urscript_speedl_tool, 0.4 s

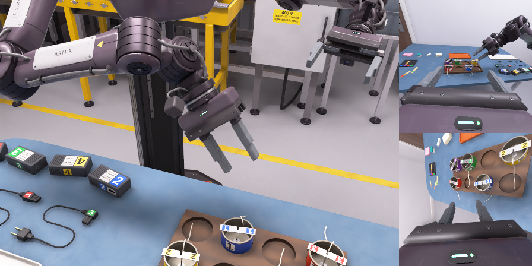R 69 435 505, 52 75 -41, -78 62 13, 50. L 290 351 696, -53 20 -82, -84 -4 54, 110. Camera 597, 0 60 80, 100 1 0

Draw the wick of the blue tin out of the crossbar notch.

halt
